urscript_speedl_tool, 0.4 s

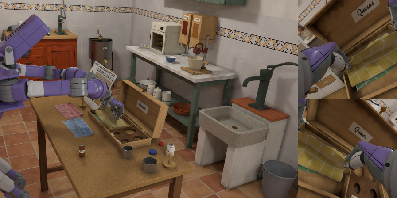R -144 793 1742, 0 100 0, 87 0 49, 0, tips 15 43 125, 22 50 126, 3 46 124, -13 47 122. L -238 793 1909, 0 100 0, -87 0 -49, 0, tips 15 -41 124, 22 -49 125, 6 -47 126, -13 -47 122. Base. Camera 877, 3 35 93, 100 -8 0

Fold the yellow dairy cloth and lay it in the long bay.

speedl(in_tool([0.003, 0.046, 0.047, 0.00, 0.00, 0.00]), a=5) # right
rq_move(255) # right
set_thumb([0.000, 0.000, 0.000]) # right
set_index([0.000, 0.000, 0.000]) # right
set_middle([0.000, 0.000, 0.000]) # right
set_ring([0.000, 0.000, 0.000]) # right
speedl(in_tool([-0.001, -0.047, 0.046, 0.00, 0.00, 0.00]), a=5) # left
rq_move(255) # left
set_thumb([0.000, 0.000, 0.000]) # left
set_index([0.000, 0.000, 0.000]) # left
set_middle([0.000, 0.000, 0.000]) # left
set_ring([0.000, 0.000, 0.000]) # left
set_base([0.000, 0.000, 0.000])
